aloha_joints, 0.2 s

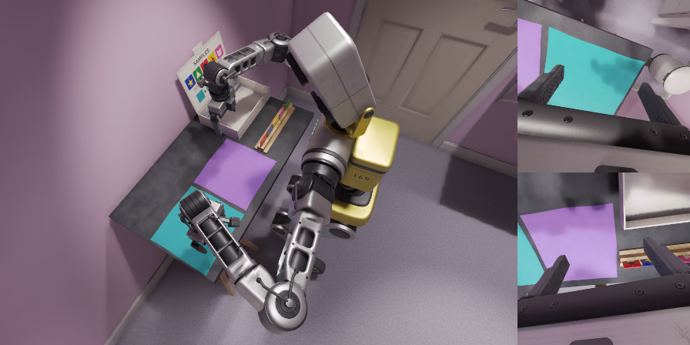R joints 98 11 -81 83 -83 102 -107, 442 2 181, 0 0 -100, 0 -100 0, 110. L joints 34 103 -24 124 106 -93 28, 293 396 155, 0 0 -100, 0 100 0, 110. Torso joints 328. Base. Camera 45 541 933, 22 -44 -87, -92 -40 -4
[0.601, 1.803, -0.411, 2.166, 1.843, -1.630, 0.489, 1.00, 1.718, 0.199, -1.407, 1.451, -1.447, 1.777, -1.864, 1.00, 0.328, 0.000, 0.000, 0.000]

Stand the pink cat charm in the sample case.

[0.610, 1.818, -0.427, 2.170, 1.849, -1.615, 0.482, 1.00, 1.720, 0.197, -1.407, 1.452, -1.447, 1.778, -1.861, 1.00, 0.328, 0.005, 0.000, -0.058]
